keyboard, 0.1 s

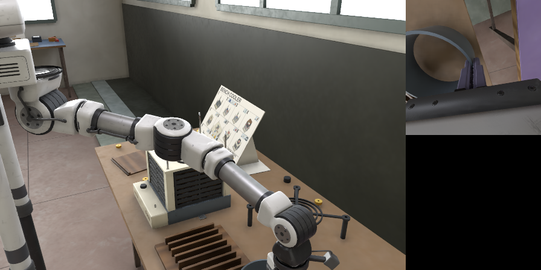R 166 656 554, 0 100 0, 30 0 -95, 3. Base. Camera 725, -1 40 92, 100 2 0

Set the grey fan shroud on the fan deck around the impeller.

> a1 r20 w3 x3
